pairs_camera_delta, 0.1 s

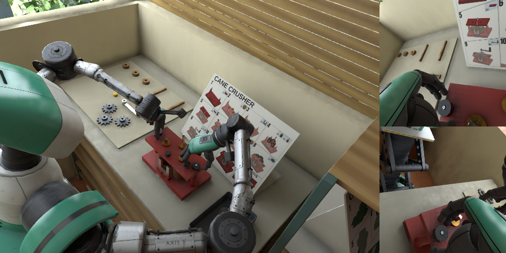R 23 131 903, -9 73 68, -98 -18 6, 44, tips 15 17 124, 24 76 125, 6 76 125, -10 40 66, -22 39 60. L -116 17 1007, -8 74 67, -8 67 -74, 44, tips 15 -17 125, 24 -76 125, 6 -77 125, -10 -40 66, -21 -39 59. Base. Camera 846, 9 -72 -68

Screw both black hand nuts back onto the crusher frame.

R: position x=-1 y=+0 z=+0 rotation rx=+2.2 ry=-20.3 rz=-18.5 grip=-1 thumb thumb_x=+0 thumb_y=+0 thumb_z=+0 middle middle_x=+0 middle_y=+0 middle_z=+0 ring ring_x=+0 ring_y=+0 ring_z=+0 little little_x=+0 little_y=+0 little_z=+0 | L: position x=+0 y=+0 z=-1 rotation rx=+3.0 ry=-20.5 rz=-18.0 grip=+1 thumb thumb_x=+0 thumb_y=+0 thumb_z=+0 index index_x=+0 index_y=+0 index_z=+0 middle middle_x=+0 middle_y=+1 middle_z=+0 ring ring_x=+0 ring_y=+0 ring_z=+0 little little_x=+0 little_y=+0 little_z=+0 | base forward=+0 left=+0 turn_left=+0.0
